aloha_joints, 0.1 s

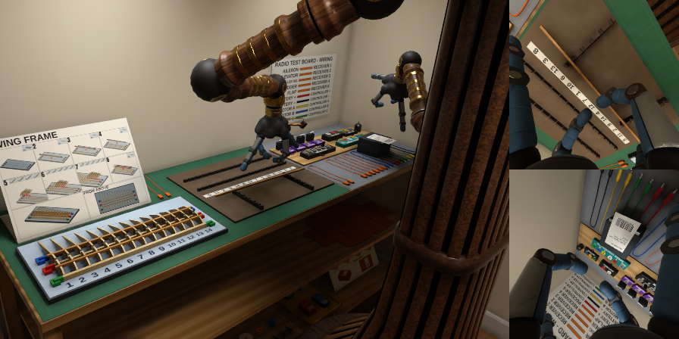R joints 45 -2 -3 125 0 -83 -110, 519 -623 1008, 49 -42 -77, 42 88 -22, 37, tips 0 -29 163, 146 0 157, 0 28 163, -146 0 158. L joints 32 59 -106 99 56 -78 78, 575 15 870, 2 -5 -100, -100 -7 -2, 17, tips 0 18 163, 146 0 158, 1 -18 163, -146 0 157. Torso joints 504. Base. Camera -478 1077 1483, 67 -62 -40, -66 -75 5
[0.566, 1.026, -1.851, 1.727, 0.975, -1.359, 1.360, 0.09, 0.000, 0.018, 0.163, 0.146, 0.000, 0.158, 0.001, -0.018, 0.163, -0.146, 0.000, 0.157, 0.784, -0.028, -0.060, 2.181, 0.006, -1.453, -1.924, 0.19, 0.000, -0.029, 0.163, 0.146, 0.000, 0.157, 0.000, 0.028, 0.163, -0.146, 0.000, 0.158, 0.504, 0.000, 0.000, 0.000]

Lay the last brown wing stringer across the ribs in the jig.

[0.566, 1.026, -1.851, 1.727, 0.975, -1.359, 1.360, 0.16, 0.000, 0.032, 0.172, 0.146, 0.000, 0.158, 0.000, -0.032, 0.172, -0.146, 0.000, 0.158, 0.784, -0.028, -0.060, 2.181, 0.006, -1.452, -1.924, 0.19, 0.000, -0.029, 0.163, 0.146, 0.000, 0.157, 0.000, 0.028, 0.163, -0.146, 0.000, 0.158, 0.504, 0.000, 0.000, 0.000]
